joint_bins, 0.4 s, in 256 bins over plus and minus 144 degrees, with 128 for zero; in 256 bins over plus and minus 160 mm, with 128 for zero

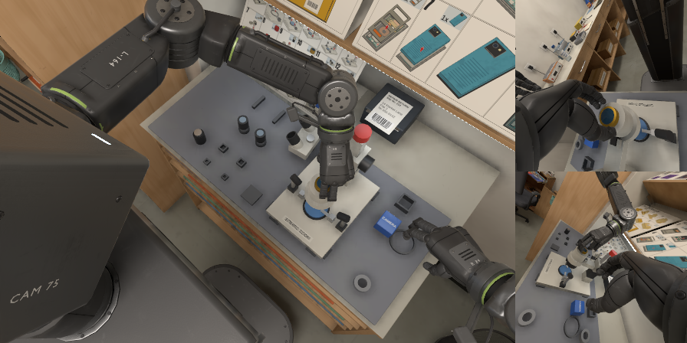R joints 111 84 -131 121 128 -33 -61, 407 -233 269, 9 24 -97, 36 90 26, 45, tips 12 11 104, 20 68 105, 5 68 105, -8 34 55, -18 33 50. L joints 82 19 -102 86 119 -64 -80, 427 -23 199, 3 1 -100, 71 71 3, 43, tips 12 -11 105, 20 -67 106, 5 -66 105, -9 -36 48, -18 -35 44. Torso joints 847. Base. Camera 144 -141 883, 28 32 -91, 68 -73 -5

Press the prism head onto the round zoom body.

128 128 128 128 128 128 128 141 128 128 128 128 128 128 128 128 128 128 128 128 128 128 128 130 134 129 128 129 129 132 228 128 134 128 128 122 128 129 121 128 129 129 131 128 128 129 128 128 128 128
